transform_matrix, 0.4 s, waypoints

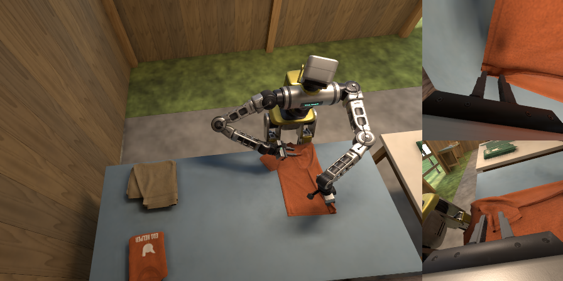R 248 -72 88, 0 90 -44, 100 0 0, 26. L 558 33 83, 21 30 -93, -97 -1 -22, 26. Base. Camera 923 -531 1426, -52 -2 -85, 8 99 -6
right matrix: -0.003 1.000 -0.004 0.248 0.438 0.005 0.899 -0.072 0.899 0.001 -0.438 0.088; gripper: 0.026
left matrix: 0.073 -0.974 0.213 0.558 -0.953 -0.005 0.301 0.033 -0.293 -0.225 -0.929 0.083; gripper: 0.026
base: 0.000 0.000 0.000

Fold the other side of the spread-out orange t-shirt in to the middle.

right matrix: 0.003 1.000 -0.007 0.247 0.472 0.005 0.882 -0.078 0.882 -0.006 -0.472 0.096
left matrix: 0.059 -0.979 0.197 0.557 -0.965 -0.005 0.262 0.031 -0.256 -0.205 -0.945 0.091
base: 0.001 0.000 0.000
